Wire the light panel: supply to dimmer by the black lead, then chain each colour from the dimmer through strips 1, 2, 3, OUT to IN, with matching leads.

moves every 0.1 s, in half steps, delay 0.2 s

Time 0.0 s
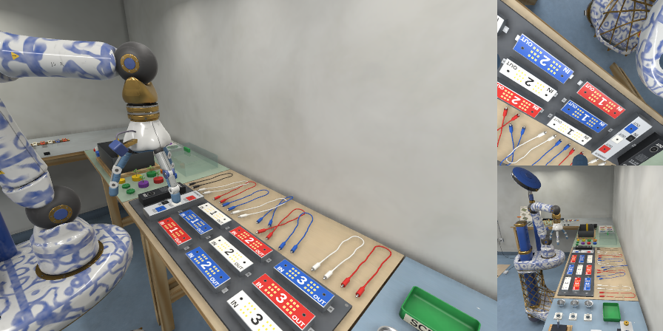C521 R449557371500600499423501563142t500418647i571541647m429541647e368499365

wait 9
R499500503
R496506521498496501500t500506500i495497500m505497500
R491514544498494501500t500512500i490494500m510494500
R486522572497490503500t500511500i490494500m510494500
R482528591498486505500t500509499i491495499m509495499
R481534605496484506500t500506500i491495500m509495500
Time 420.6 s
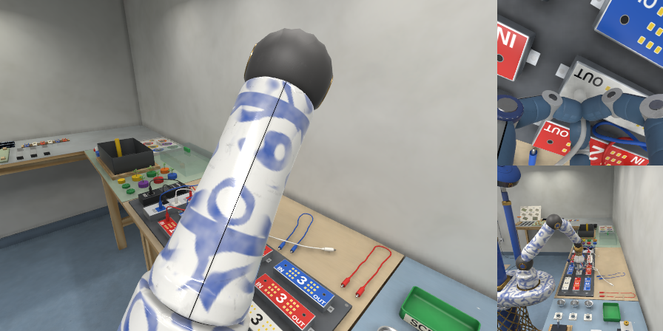C521 R501615383500600500436500577003t500494632i508505632m489506632e513498325

R498514505t500487502i510506501m494505501
R500510504t500486503i511508503m492506503
R499504503t500487504m493505502
R500500500t500489505i503502501m497502501
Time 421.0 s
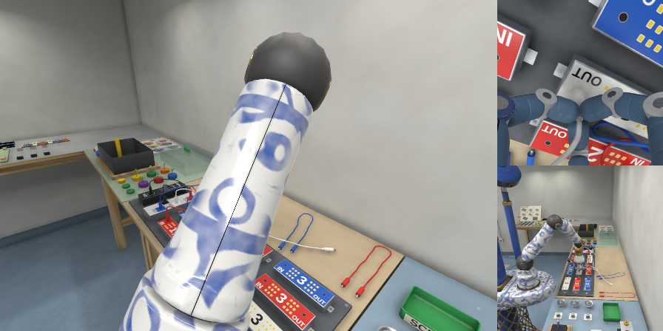C521 R501616383500600499436501577014t500487629i513507632m486508631e513499326

R500494500t500498502i499500500m501500500
R495478498t500506499i495498498m504497498
R488464499t500505500i498499500m502499500
R480454496t500504498i497498498m503498498
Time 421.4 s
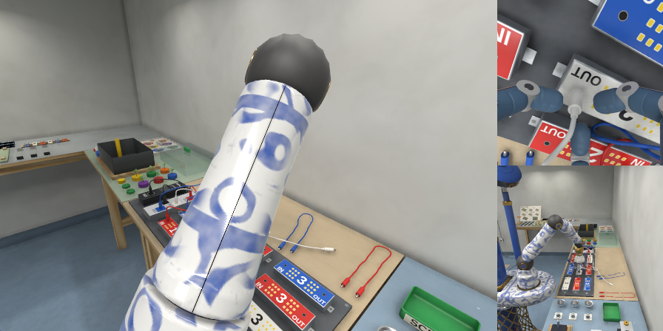C521 R501615384500600499436501577025t500478633i517510633m483510632e513498325

R474450496t500501500i501500501m500500501
R469444494
R472442495
R480450496
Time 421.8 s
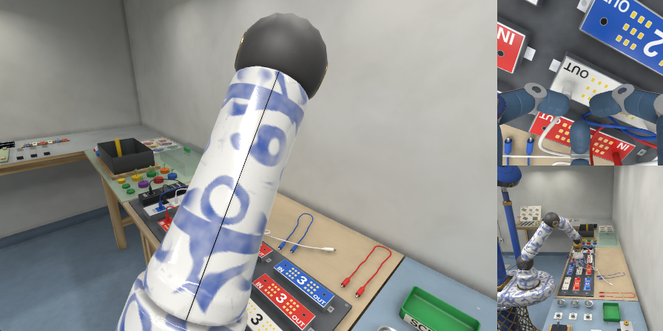C521 R496606383500600499436501577020t500481632i515509632m485509632e508492319

R490462498
R497480499
R500494500
hold
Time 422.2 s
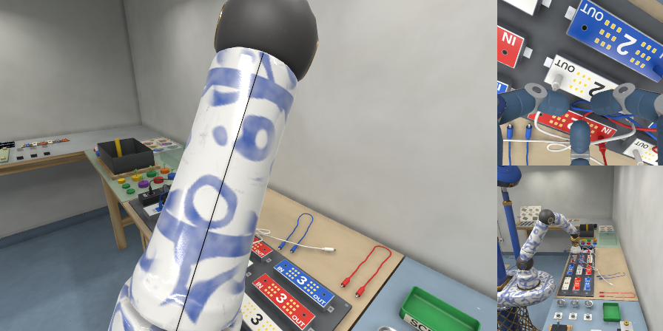C521 R493596382500600500436501577021t500481632i516509633m484509633e506489315

hold
R513500505501518497500
R531498510499538494500
R549496515500560491500
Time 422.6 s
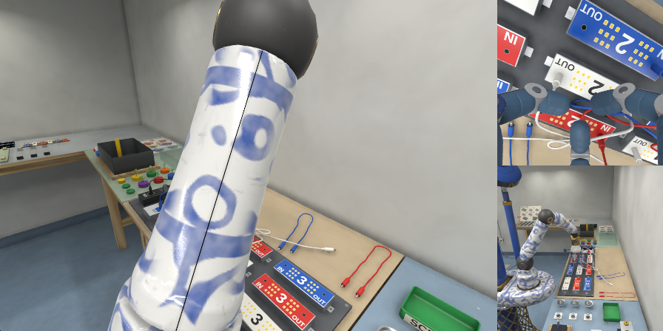C521 R493596382500600499437501577021t500481632i516509633m484509633e505489316

R564496520501578488500
R572496523505590487500
R574496524506594484500
R574496524508594483500e499510518
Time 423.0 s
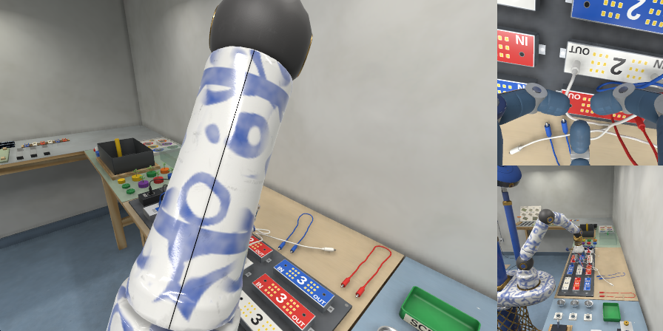C521 R506595386507600499487502599021t500481632i516509633m484509633e504490318

R574496524510592484500
R576496523515592484500
R576496523517594484500
R576496523519594483500
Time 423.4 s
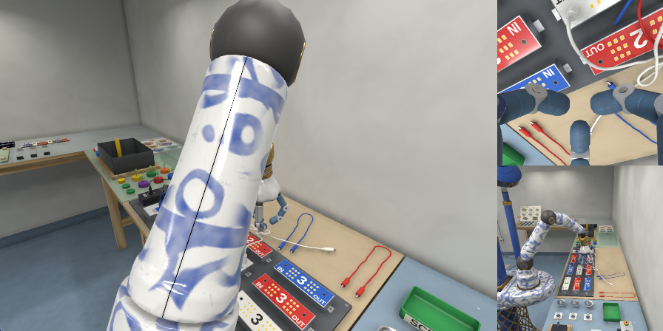C521 R520594390516599498545495589021t500481632i516509633m484509633e504492322

R576498523519594483500
R572506523523592483500
R570518523525592482500
R566530521528592483500
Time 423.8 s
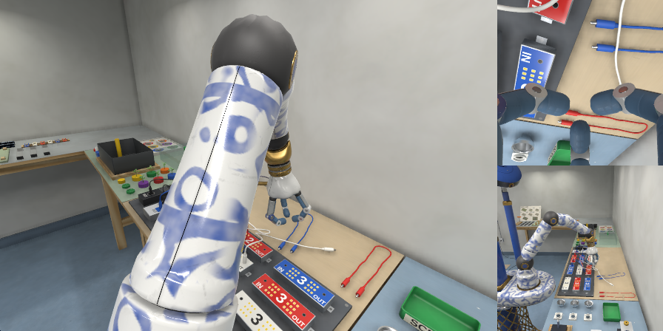C521 R536594395525597497589478540021t500481632i516509633m484509633e503496328

R566540521529592482500
R564542521531590482500
R563544522533588481500
R564544521537588481500e497544543
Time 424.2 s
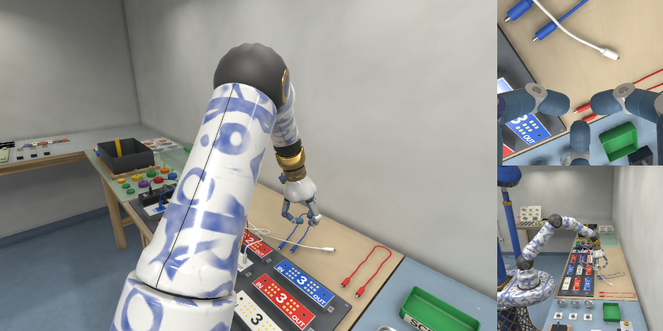C521 R551600399535594496590466473021t500481632i516509633m484509633e502504337

R562546520538584483500
R551562516533568485500
R536578512524548489500
R518572505515526493500
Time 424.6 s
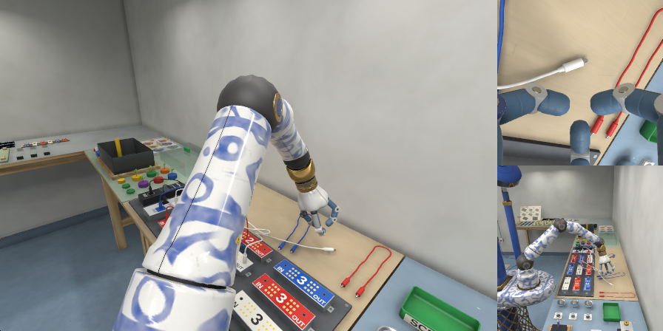C521 R564609404543590496551471419021t500481632i516509633m484509633e502514346

R504556500
R499532498
hold
hold
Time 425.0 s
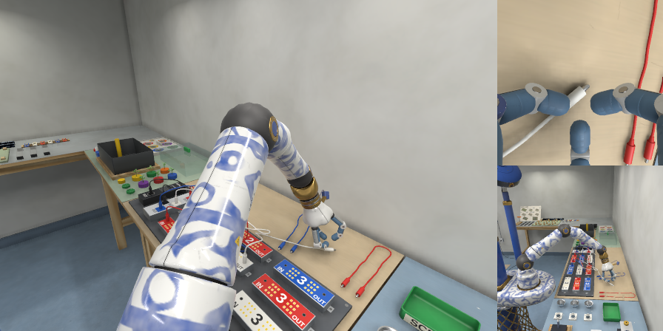C521 R567622405546589496536477410021t500481632i516509633m484509633e502521351

hold
hold
R500504500499498498500
R500508500
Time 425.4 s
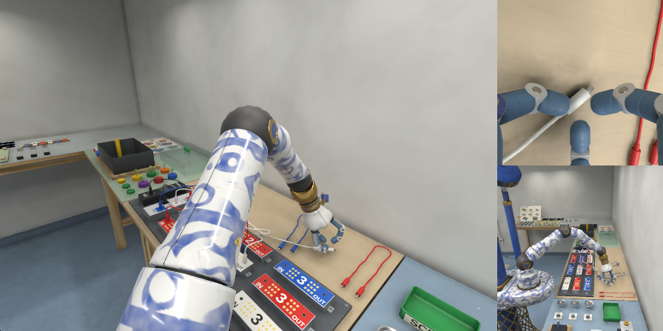C521 R567623405546588496537477410021t500481632i516509633m484509633e502521351

R500512500
R503512501500498500500
R503512501
R500510500
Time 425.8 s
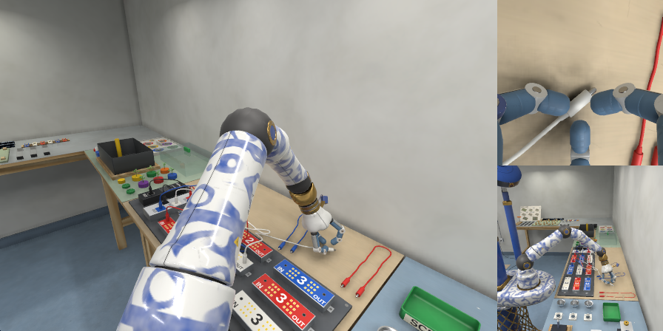C521 R568625405547588496537476410021t500481632i516509633m484509633e502523352

R500510500
R500510500
R500510500
R499510498
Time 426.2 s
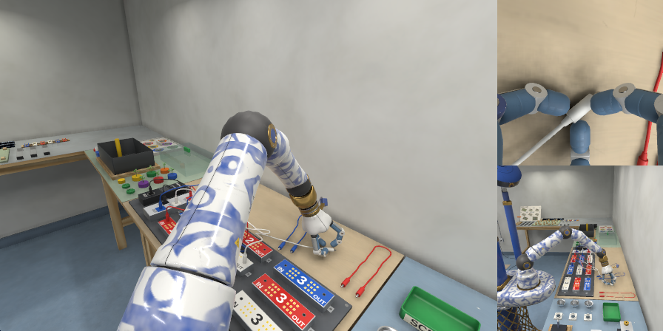C521 R568627405547588497538476411021t500481632i516509633m484509633e502524352

R500500500
hold
Rm498500501
Rm499500500
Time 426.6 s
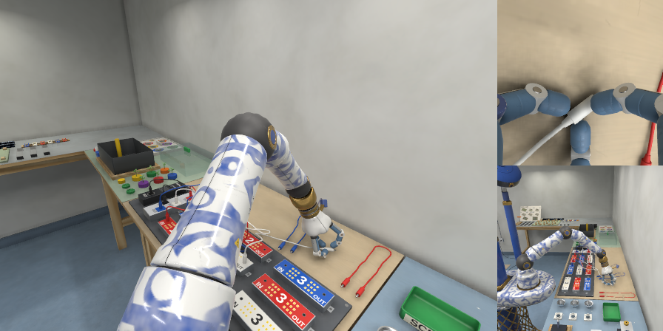C521 R568628405547588497538476411021t500482632i516509633m485509632e502525352

hold
Rm498500500
Ri499500499m499500500
R499502498t500505500i495498499m504498500
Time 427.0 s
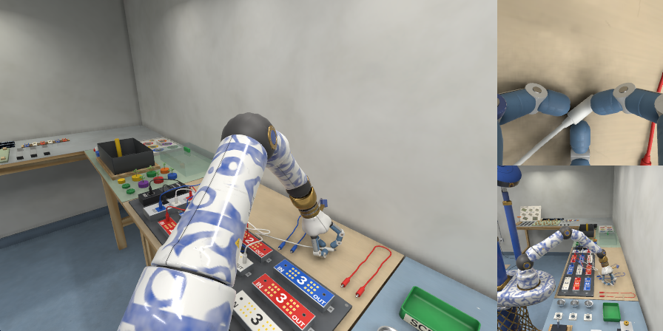C521 R568628405547588497538476411021t500482632i516509633m484509632e502525352

R499508498
R500510500i496498500
R500512500t500504500i497498501m499500500
R500514500
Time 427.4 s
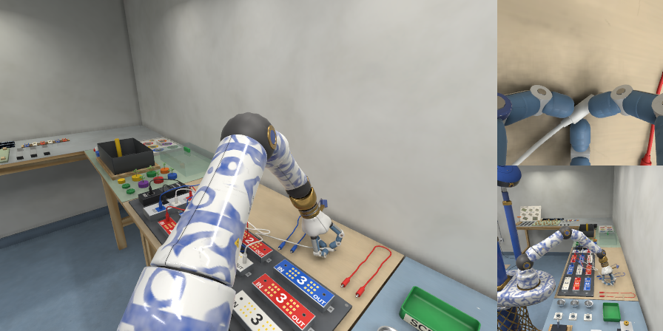C521 R568628405547588497538476410014t500486632i513508631m487508632e502525353

Rt500499500i497498502
hold
R500516500
hold
